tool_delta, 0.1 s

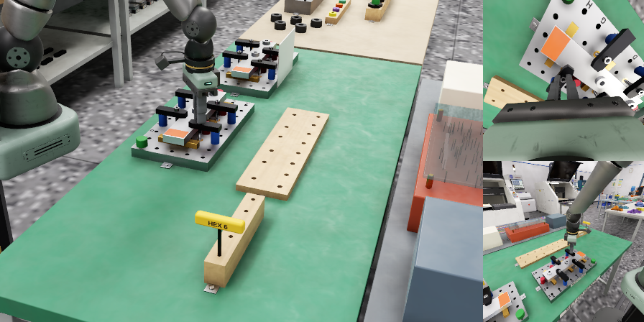R -80 640 1320, 0 100 0, -39 0 92, 10. Base. Camera 1547, 1 50 87, 100 -3 0

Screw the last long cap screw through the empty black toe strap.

R501499500500500499515 B500500500
